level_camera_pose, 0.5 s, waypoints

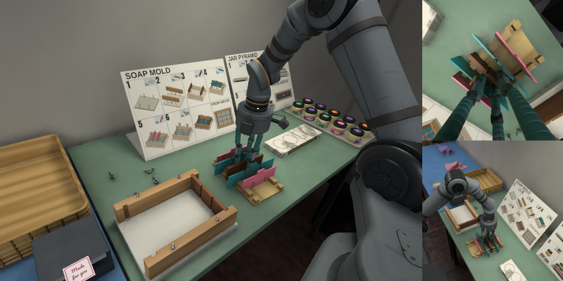R 149 488 599, 0 100 0, 56 0 -83, 31. Base. Camera 539, 5 57 82, 100 -8 0
R537622400500600500556500417031 B500500500

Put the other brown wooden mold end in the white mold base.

R537622400500600500556500417000
